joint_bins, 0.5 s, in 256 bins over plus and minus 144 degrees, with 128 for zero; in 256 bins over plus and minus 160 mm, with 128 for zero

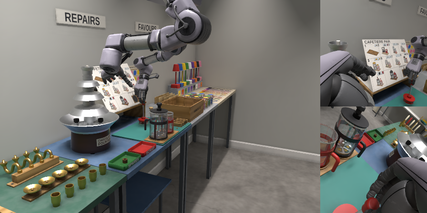R joints 9 21 62 55 -89 -118, 344 -362 170, 0 -1 -100, -22 98 -1, 14, tips 13 33 123, 22 62 124, 5 63 124, -12 41 58, -27 39 53. L joints -45 6 131 68 -55 -30, 201 81 361, -6 -73 -68, -92 31 -25, 96, tips 15 10 124, 26 -103 125, 5 -104 125, -16 -104 121, -39 -101 104. Torso joints 768. Base. Camera -454 1042 513, 43 -88 -23, -90 -44 1

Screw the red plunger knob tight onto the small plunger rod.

110 130 147 129 162 177 0 128 128 128 128 128 128 128 128 128 128 129 128 128 129 127 128 128 128 128 128 128 255 128 128 128 128 128 128 128 128 128 128 128 128 128 128 128 128 128 128 128
